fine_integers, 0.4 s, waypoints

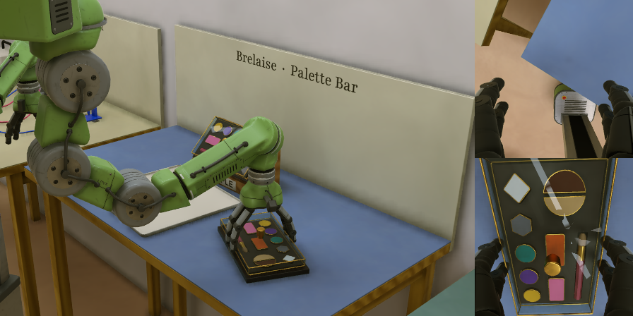R 352 -488 35, 0 0 -100, -53 85 0, 126, tips 19 -73 146, 18 69 147, -18 69 147, -18 -73 146. L 587 243 107, 0 0 -100, 0 -100 0, 126, tips 18 74 147, 18 -74 147, -18 -74 147, -18 74 147. Base. Camera -905 -784 772, 89 25 -38, 27 -96 1
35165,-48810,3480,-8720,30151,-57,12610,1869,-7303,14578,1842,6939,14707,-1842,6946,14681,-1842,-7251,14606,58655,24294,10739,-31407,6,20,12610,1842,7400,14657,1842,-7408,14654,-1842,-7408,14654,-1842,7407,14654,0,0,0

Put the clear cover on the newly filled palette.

35150,-48815,2815,-8735,30154,-21,11188,1869,-6217,14874,1842,5174,15060,-1842,5081,15036,-1842,-4818,15102,58650,24289,10736,-31413,5,5,12610,1842,7400,14657,1842,-7407,14654,-1842,-7408,14654,-1842,7407,14654,-10,21,-1
